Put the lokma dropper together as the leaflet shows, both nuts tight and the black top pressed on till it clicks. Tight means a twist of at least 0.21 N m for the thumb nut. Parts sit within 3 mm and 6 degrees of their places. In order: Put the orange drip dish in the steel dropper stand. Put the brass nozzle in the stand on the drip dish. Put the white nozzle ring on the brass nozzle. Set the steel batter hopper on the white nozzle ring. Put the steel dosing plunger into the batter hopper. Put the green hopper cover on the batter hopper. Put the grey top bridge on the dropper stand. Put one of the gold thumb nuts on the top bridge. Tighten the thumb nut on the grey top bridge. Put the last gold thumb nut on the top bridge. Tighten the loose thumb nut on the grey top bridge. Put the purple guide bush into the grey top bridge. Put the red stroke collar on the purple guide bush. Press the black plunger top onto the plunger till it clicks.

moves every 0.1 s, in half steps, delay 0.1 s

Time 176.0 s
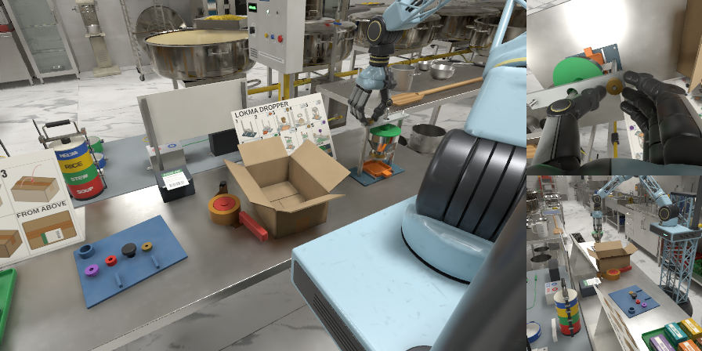C535 R590603492500600500402500483023t500476676i530521678m500522678r470521678e623473399

Rt500503499i500499500m500499500r500499500
Rt500508497i500497499m500496499r500497499
Rt500508497m500495498r500497499
Rt500509497i500496499m500494498r500496499
Rm500493498
R498498499t500509497i500497499r500497499
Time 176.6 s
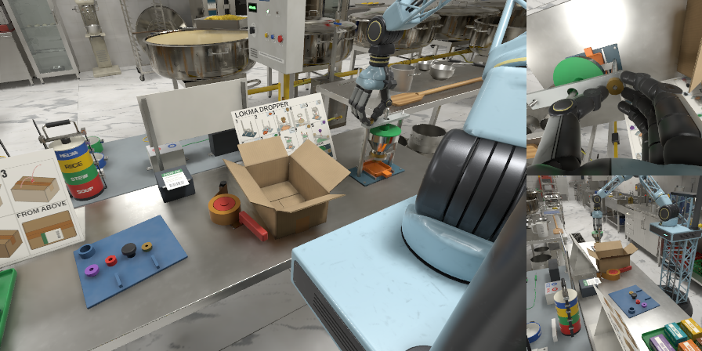C535 R590603492500600500401500483020t500479675i530517677m500522678r470517677e623473399

Rt500510496i500498499m500492497
Rt500511496i500498499r500498499
R498498499500502500500t500514495i500496499m500490497r500497499
R500498498500518500500t500521492i500493498m500486496r500493498
R502498500500538500500t500521491i500493498m500485495
R501498498500564500500t500521491i500492498m500484495r500495499
